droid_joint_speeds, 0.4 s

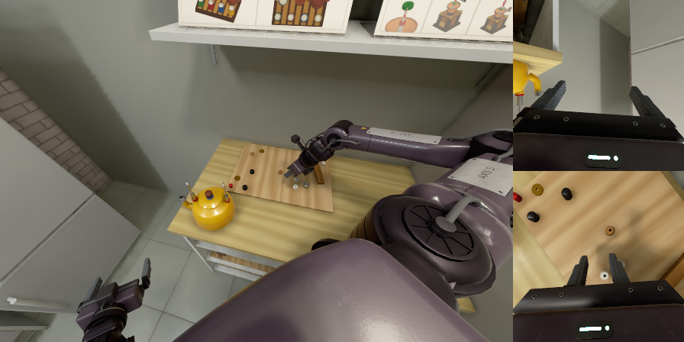R joints 88 99 -106 113 -47 -7 -90, 433 -446 94, 43 8 -90, 16 -99 -1, 35. L joints -42 10 -3 133 0 -28 0, 427 201 85, 88 -9 -47, 16 98 9, 110. Torso joints 796. Base. Head -35 48. Camera 117 -47 646, 55 -38 -74, -57 -82 0

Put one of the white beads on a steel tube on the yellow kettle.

[-0.14, 0.00, -0.08, -0.29, 0.23, 0.08, -0.08, 0.68, 0.00, 0.00, 0.00, 0.00, -0.01, 0.00, 0.01, 0.00, 0.000, 0.000, 0.000, 0.000, 0.00, 0.00]
